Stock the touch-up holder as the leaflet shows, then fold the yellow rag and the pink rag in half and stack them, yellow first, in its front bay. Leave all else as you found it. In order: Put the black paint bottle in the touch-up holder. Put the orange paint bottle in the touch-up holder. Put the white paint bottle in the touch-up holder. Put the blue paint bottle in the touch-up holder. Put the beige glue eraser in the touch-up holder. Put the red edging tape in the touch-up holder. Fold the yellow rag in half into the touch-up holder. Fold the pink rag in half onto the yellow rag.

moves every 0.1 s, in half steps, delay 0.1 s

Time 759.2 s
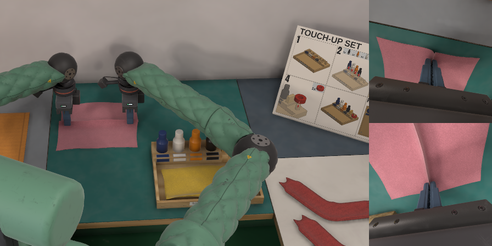C541 R474825627500600500492500600002e561772534 L424825622500600500492500600002e338761529

hold
hold
R499470496 L499470498
R499442496 L499442498
R498418497 L498418497
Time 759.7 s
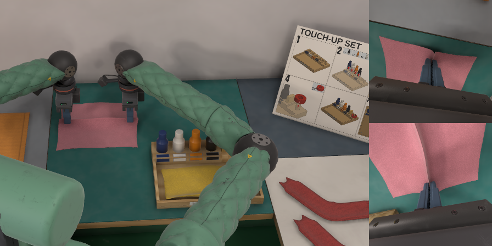C541 R474822627500600500492500600002e562771534 L425822622500600500492500600002e338760529

R498406497 L496406495499500498500
R498400497 L496400498
R498402497 L499402498
R502402496 L502400496
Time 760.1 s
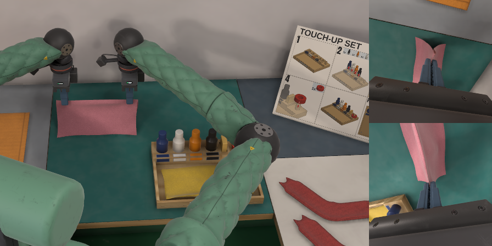C541 R474802626500600500492500600002e562763535 L424802622500600500492500600002e337751529

R508402494 L507402492
R518400487 L516402485
R529406478e512458496 L529406478
R546420468 L544416469500498500500
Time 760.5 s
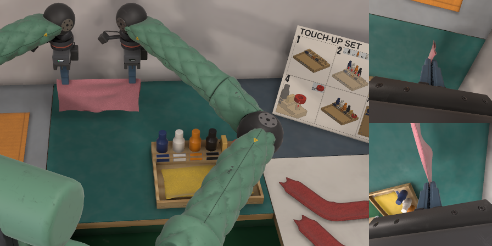C541 R477781625500600500492500600002e563754535 L427781620500600500492500600002e339740529

R561430462e544452475 L558430461
R572448456500498500500 L572448456
R581462452e563470458 L580464450
R586482448e565476454 L585480446
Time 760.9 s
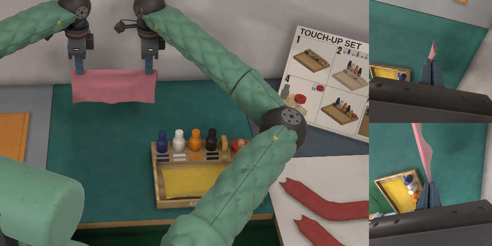C541 R491768616500600501491499600002e575744528 L441767611500600500491500600002e345732530

R588486447e566492451 L585488446500498500500
R588492447e563508450 L588492444
R588496447e559508448 L586496445
R589494446499498498500 L588496444
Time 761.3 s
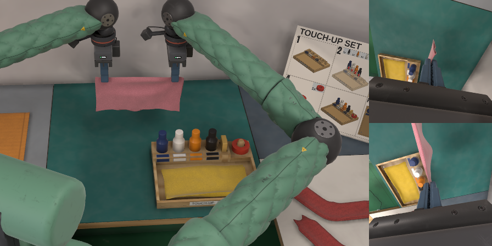C541 R511766604500600500491499600002e592740515 L461765600500600500490500600002e354730532

R586492445 L585494444
R586494445 L585492444
R589496446 L590494443500498500500
R591494444 L590494443
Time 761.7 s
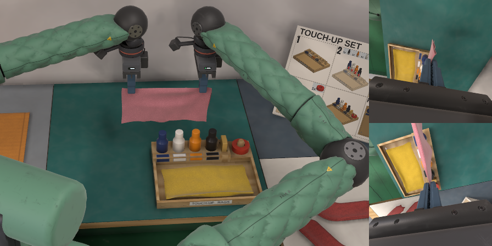C541 R531766593500600500490500599002e606742500 L481765588500600500490500600002e366729534

R588494447500498500500 L586494445
R583500450 L582500449
R578512454 L577512452
R559534468 L558536467
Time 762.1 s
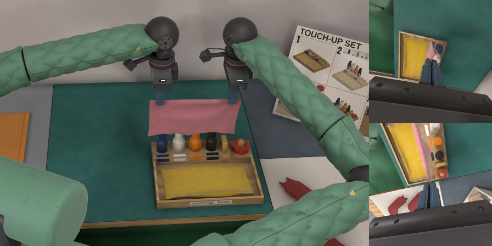C541 R550766581500600501489499599002e618744483 L500765576500600500489500599002e380728534

R537556482 L537558482
R515566496e506514488 L515566496
R504566505e504514495 L502568503
R499558506e498512504 L496560505
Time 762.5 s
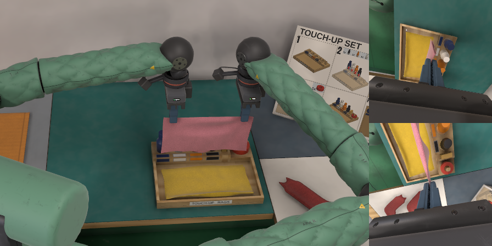C541 R557777578500600500489500599002e623747474 L508776573500600500489500599002e387734535

R498550504 L497550502
R498526501 L497528500
hold
R498496497
